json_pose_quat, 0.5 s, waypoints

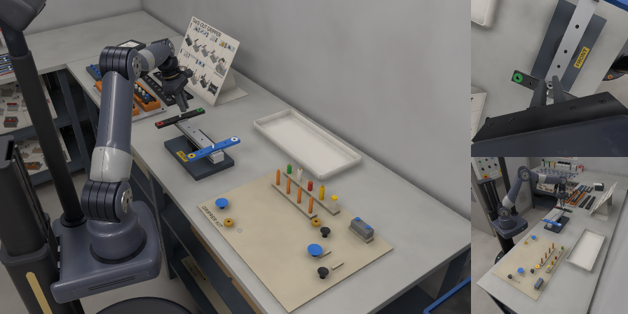R 370 456 167, 21 -15 -97, -57 -82 0, 15. Camera 144 -961 972, 23 77 -59, 95 -30 -3
{"arm": {"position": [0.370, 0.456, 0.167], "rotation": [0.040, 0.946, -0.297, 0.125], "gripper": 0.015}}

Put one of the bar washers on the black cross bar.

{"arm": {"position": [0.355, 0.484, 0.148], "rotation": [0.041, 0.946, -0.297, 0.125], "gripper": 0.013}}
